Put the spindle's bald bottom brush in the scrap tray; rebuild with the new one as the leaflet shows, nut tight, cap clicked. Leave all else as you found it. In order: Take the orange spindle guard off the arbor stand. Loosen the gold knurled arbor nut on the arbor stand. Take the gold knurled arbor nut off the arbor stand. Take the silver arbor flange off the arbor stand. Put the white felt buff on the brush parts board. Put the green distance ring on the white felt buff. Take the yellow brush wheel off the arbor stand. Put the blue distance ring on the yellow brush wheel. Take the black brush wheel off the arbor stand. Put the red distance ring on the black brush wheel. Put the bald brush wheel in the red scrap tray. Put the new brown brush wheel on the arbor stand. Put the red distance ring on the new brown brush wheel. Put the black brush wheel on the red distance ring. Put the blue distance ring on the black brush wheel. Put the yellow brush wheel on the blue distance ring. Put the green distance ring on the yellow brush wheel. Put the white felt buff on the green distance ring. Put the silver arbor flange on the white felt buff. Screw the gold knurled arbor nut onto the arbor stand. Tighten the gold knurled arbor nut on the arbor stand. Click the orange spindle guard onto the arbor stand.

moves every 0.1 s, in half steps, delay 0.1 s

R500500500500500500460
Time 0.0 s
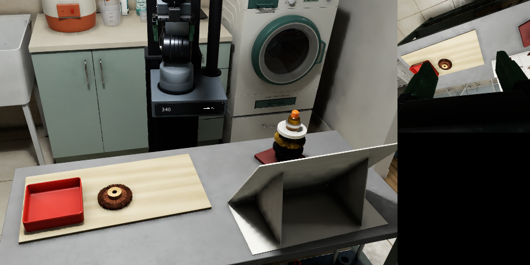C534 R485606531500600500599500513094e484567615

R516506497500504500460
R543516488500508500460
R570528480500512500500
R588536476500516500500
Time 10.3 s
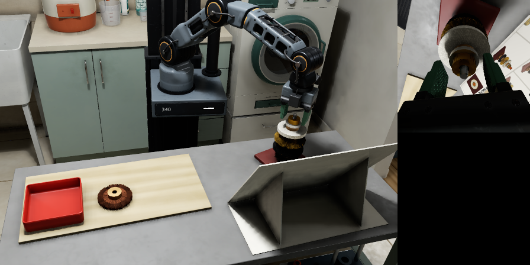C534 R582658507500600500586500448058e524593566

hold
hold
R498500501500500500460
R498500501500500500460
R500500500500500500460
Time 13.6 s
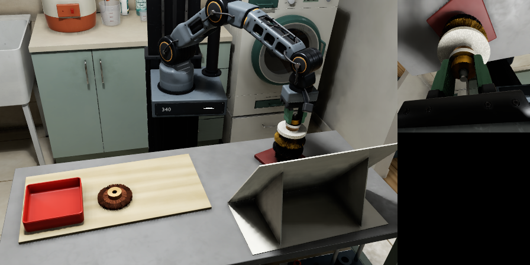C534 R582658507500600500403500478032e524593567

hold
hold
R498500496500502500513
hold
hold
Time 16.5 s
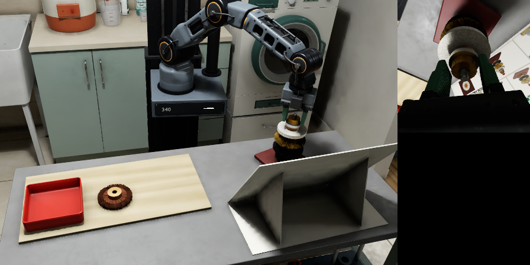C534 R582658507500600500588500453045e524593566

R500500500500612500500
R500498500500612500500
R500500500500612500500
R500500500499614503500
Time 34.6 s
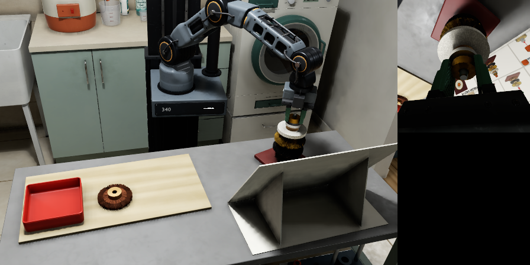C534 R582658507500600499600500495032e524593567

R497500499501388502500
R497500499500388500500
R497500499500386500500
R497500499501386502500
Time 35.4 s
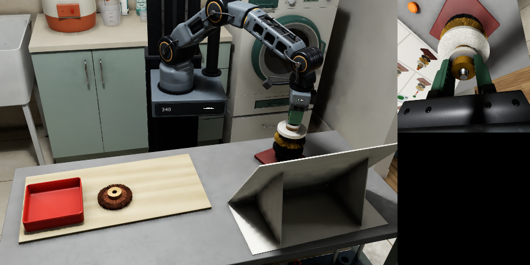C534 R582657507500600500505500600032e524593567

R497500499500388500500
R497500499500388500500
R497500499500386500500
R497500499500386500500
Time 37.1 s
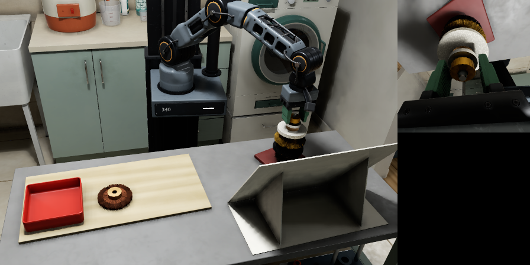C534 R581657506500600500403500476045e524593566

R498500501500590500500
R498500501500608500500
R500500500500612500500
R502500499500614500500
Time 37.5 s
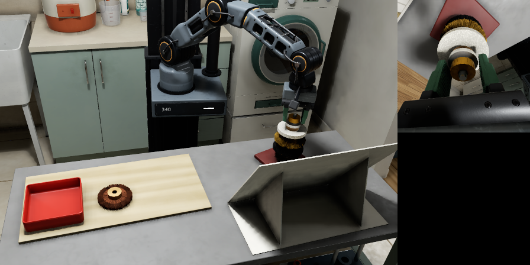C534 R581657507500600500404500529045e524593567

R500500500501614502500
R498498501501614502500
R500500500500612500500
R500500500500612500500
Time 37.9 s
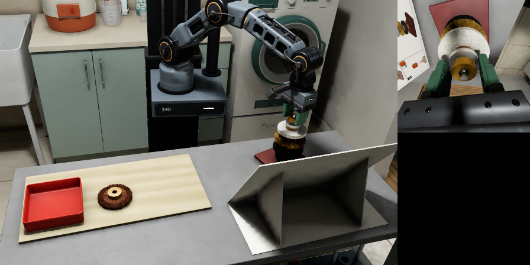C534 R581657507500600500457500590045e524593566

R500500500500614500500
R500500500500614500500
R500500500500612500500
R500500500500612500500
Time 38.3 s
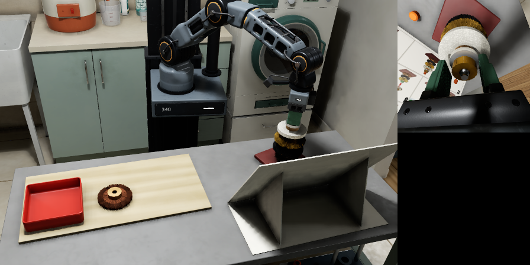C534 R582657507500600500539500592045e524593566

R500500500500614500500
R500500500501614502500
R500498500501612502500
R500500500500612500500
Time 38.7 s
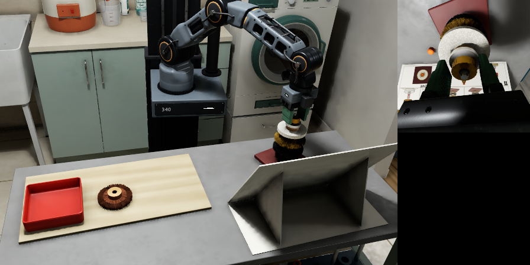C534 R582657507500600500594500533045e524593566

R500500500498614501500
R498500501498614501500
R500500500500614500500
R500500500500612500500
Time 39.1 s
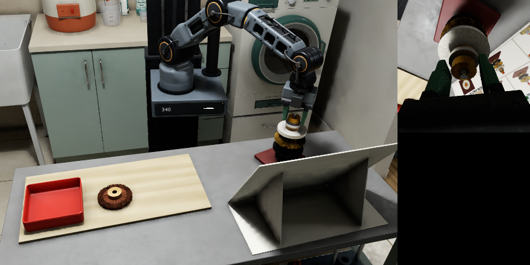C534 R582657507500600500588500452045e524593566

R499500498500612500500
R500500500500614500500
R498498501500614500500
R498500501500614500500
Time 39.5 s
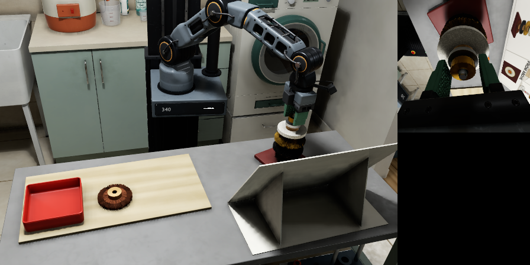C534 R582657507500600500524500403045e524593566

R500500500500606500500
R500500500500566500500
hold
hold
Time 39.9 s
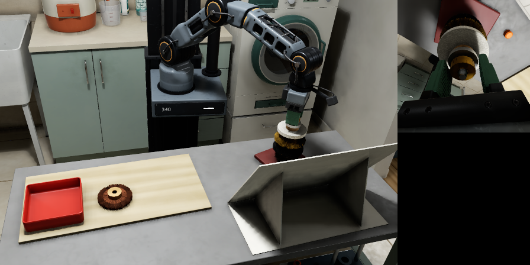C534 R582657507501600500456500410045e524593566

hold
R500500500500500500460
R500500500500500500460
R500500500500500500460
hold
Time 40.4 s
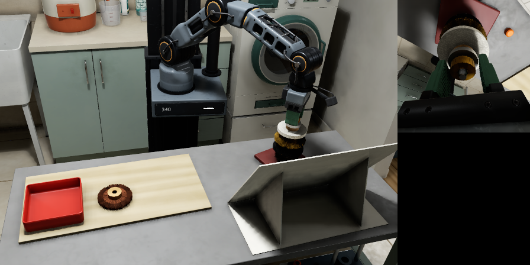C534 R582657507500600500454500411045e524593566

R500500500500500500460
hold
hold
hold
R499498498500476500500
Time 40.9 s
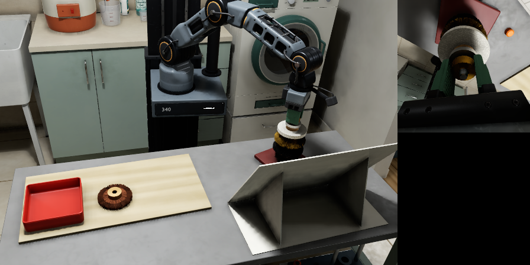C534 R582657507500600500454500411032e524593567

R499498498500430500500
R499498498500398500500
R499498498500388500500
R499498498500386500500
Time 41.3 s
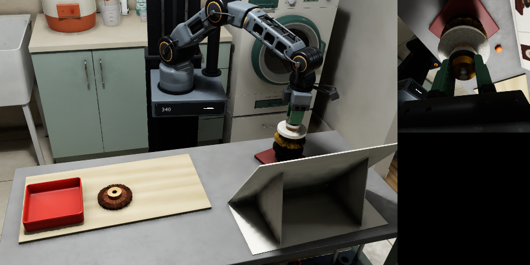C534 R582657507500600500506500400032e524593566

R499498498500386500500
R500498500500386500500
R500498500500386500500
R500498500500386500500
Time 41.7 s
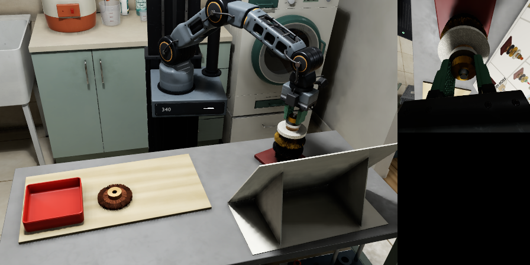C534 R582657507500600500578500437032e524593566

R498498501502386499500
R497496499502386499500
R497496499502388499500
R497496499502388499500
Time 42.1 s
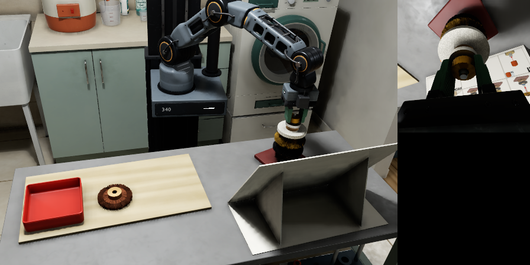C534 R582657507500600500599500516032e524593567

R498496501502386499500
R498496501502386499500
R497496499502388499500
R497496499502386499500
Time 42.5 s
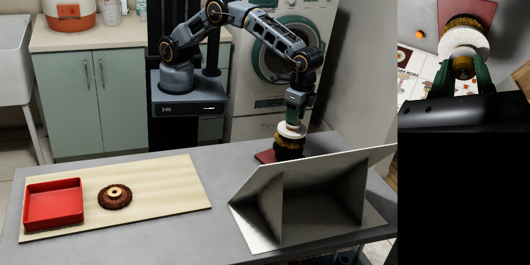C534 R582657507500600499554500584032e524593567

R497496499502388499500
R497496499502388499500
R497496499503386501500
R497496499503386501500
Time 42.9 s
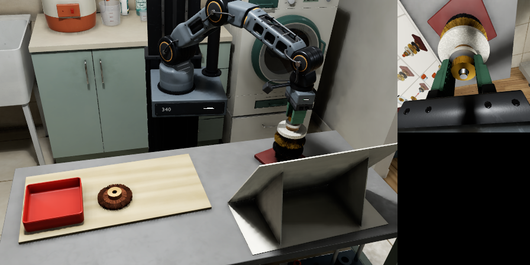C534 R582657507500600499474501597032e524593567

R497494499502388499500
R497494499502388499500
R496494497500386500500
R496494497500386500500
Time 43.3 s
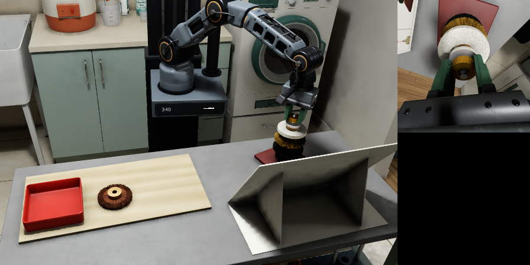C534 R582657507500600500411500546032e524593567

R499498498500386500500
R499500498500412500500
R499500498500456500500
hold
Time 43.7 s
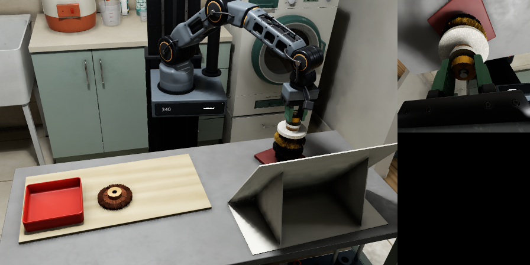C534 R582656507500600500402500478032e524593567

hold
hold
R499468498
R493440503
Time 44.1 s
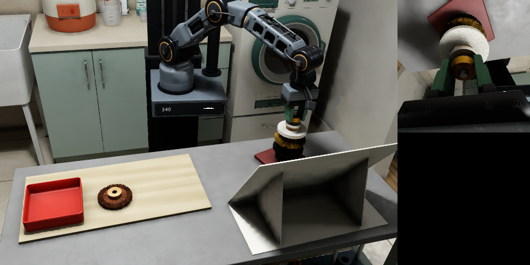C534 R582656507500600500403500476032e524593567

R464444528
R433476554
R423514561
R431548555
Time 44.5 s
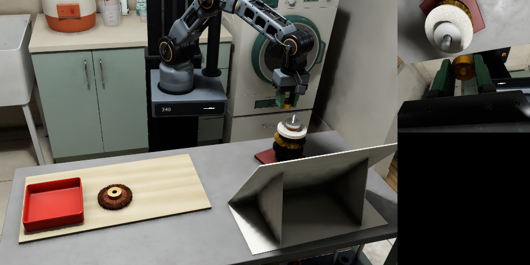C534 R572648514501600499403500476032e517584573

R448580540
R464596528
R473604522
R474606521
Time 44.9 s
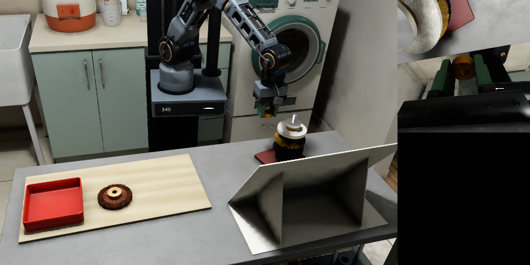C534 R562666522500600500403500476032e511578578

R474604521
R477604517
R484602512
R490592507
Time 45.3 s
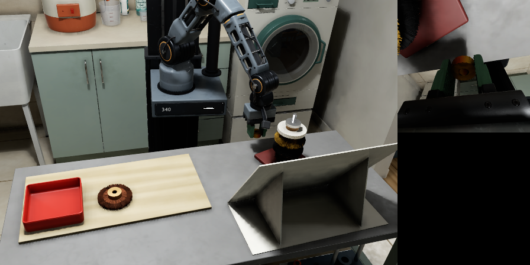C534 R557689526500600500403500476032e515582574

R495564504
R498534501
R500512500
hold
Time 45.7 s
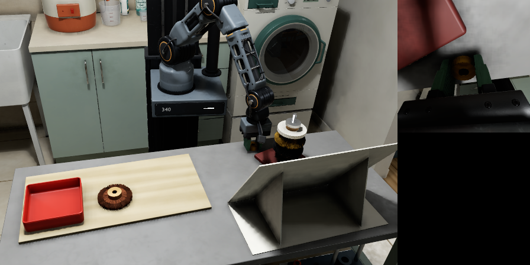C534 R556701526500600500403500476032e519588568

hold
hold
R500498500500500500535
hold
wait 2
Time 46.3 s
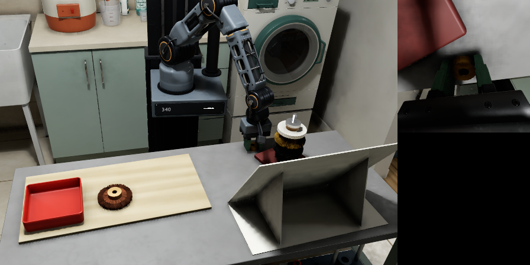C534 R556701526500600500403500476035e519588568

hold
hold
hold
hold
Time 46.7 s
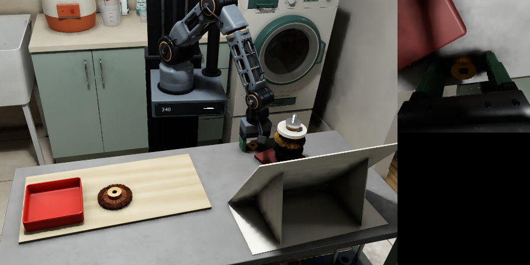C534 R556701526500600500403500476067e519588568

R500482500
R502452499
R506420495
R515400489
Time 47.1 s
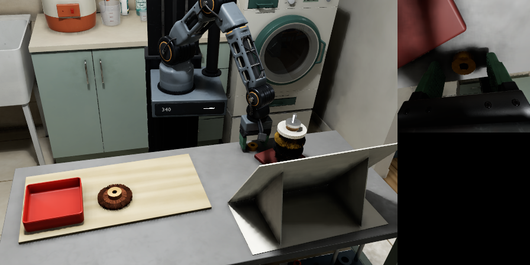C534 R557696526500600500403500476067e518586570

R523392483
R526390479
R526388479
R526390479
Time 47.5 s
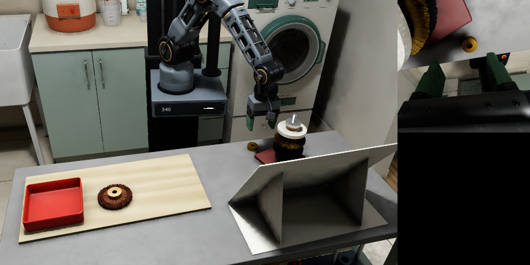C534 R560674523500600500403500476067e513580576

R534396473
R546406463
R563434450
R577468439
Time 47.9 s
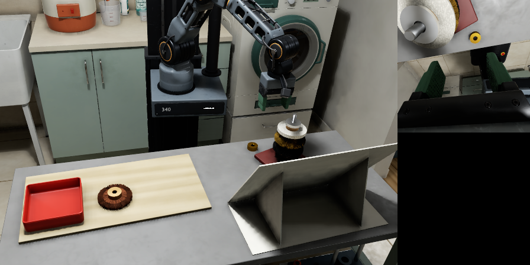C534 R569649516500600500403500476067e515582575

R571510444
R544548466
R517566485
R505568496
